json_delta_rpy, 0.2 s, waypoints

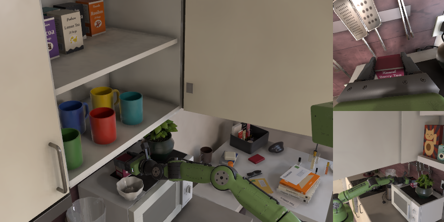R 795 -42 83, 98 -12 -14, -12 -99 0, 68. Camera -70 945 957, 49 -75 -44, -84 -54 -1

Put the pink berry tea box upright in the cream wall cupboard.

{"arm": {"position": {"x": -20.1, "y": -0.6, "z": 24.0}, "rotation": {"roll": -0.1, "pitch": -0.1, "yaw": 0.0}, "grip": 0.70}}
